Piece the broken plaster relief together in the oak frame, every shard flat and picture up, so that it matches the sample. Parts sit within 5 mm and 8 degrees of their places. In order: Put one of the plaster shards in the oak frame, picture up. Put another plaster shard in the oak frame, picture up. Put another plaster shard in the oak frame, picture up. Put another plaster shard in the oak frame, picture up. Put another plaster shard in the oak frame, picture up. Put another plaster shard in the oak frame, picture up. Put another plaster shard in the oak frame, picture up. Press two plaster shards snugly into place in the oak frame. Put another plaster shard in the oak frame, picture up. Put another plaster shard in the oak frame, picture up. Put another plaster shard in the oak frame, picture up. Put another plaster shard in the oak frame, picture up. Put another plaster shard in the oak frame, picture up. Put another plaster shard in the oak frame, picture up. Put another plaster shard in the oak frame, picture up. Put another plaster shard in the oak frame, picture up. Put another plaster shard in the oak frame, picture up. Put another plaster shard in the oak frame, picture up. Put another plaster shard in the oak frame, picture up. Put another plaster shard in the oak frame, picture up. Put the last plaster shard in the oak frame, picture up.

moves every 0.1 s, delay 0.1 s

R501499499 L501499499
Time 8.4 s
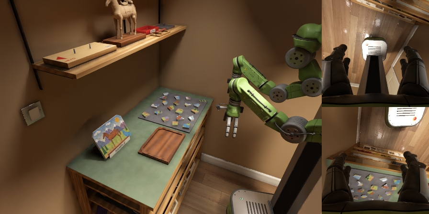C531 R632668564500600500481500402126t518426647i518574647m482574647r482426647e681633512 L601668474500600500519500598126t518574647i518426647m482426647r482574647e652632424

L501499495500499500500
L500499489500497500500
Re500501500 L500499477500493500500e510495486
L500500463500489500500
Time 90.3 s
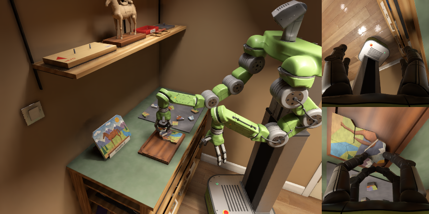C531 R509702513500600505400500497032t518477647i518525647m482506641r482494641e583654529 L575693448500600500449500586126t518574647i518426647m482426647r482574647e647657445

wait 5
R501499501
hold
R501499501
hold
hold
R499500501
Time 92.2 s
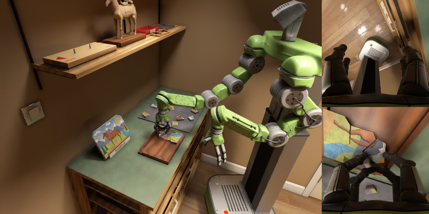C531 R509707514500600505400500497032t518477647i518525647m482506641r482494641e584655529 L575693448500600500449500586126t518574647i518426647m482426647r482574647e647657445

R504501501
hold
R502500501
hold
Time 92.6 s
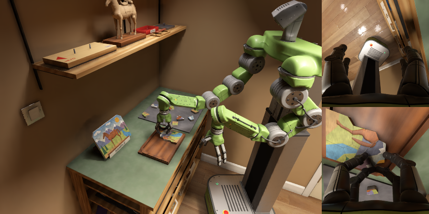C531 R510707514500600505400500497032t518477647i518525647m482506641r482494641e584656529 L575693448500600500449500586126t518574647i518426647m482426647r482574647e647657445

hold
R502499501i500471488
Rt500513494i500477491m500498498r500502498
R502498501t500500498i500494497m500514503r500486503
R502497501t500488500i500509499m500528505r500472505
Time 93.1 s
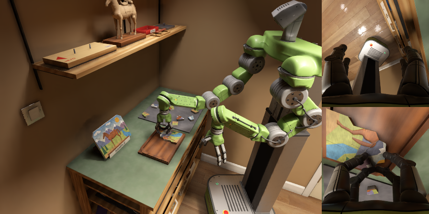C531 R510707514500600505400500497032t518477646i518525647m482508642r482493642e584656529 L575693448500600500449500586126t518574647i518426647m482426647r482574647e647657445

R502496501t500485501i500512500m500529505r500470505
R501494501t500486501i500515500
R501488503t500494500i500508500
R501484508500499500500i500502500
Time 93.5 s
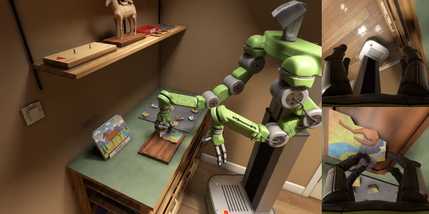C531 R510704514500600505400500497059t518462647i518538646m482536647r482464647e584656529 L575693448500600500449500586126t518574647i518426647m482426647r482574647e647657445

R501485525500497500500
R502489544500495500500
R503494558500494500500
R503497565500494500500
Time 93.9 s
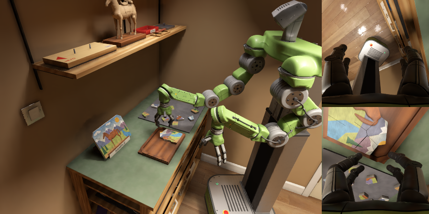C531 R511699530499600505400500491059t518463646i518537647m482536647r482463647e585656537 L575693448500600500449500586126t518574647i518426647m482426647r482574647e647657445

R503499567500493499500
R503499566501493499500
R503499565501493500500
R503500565501493500500
